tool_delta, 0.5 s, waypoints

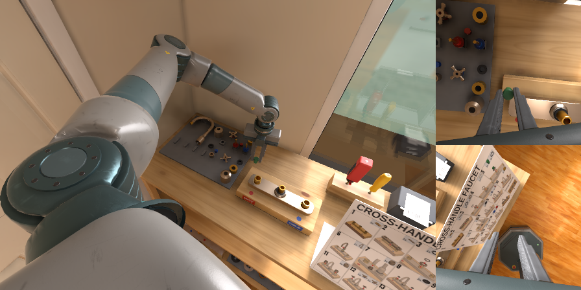R 486 406 -5, 0 100 0, -21 0 -98, 40. L 161 677 529, 0 100 0, 95 0 -31, 21. Base. Head 47 48. Camera 813, 0 75 67, 100 0 0

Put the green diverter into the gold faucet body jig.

R500500500 L420606479500500500491 B500500500
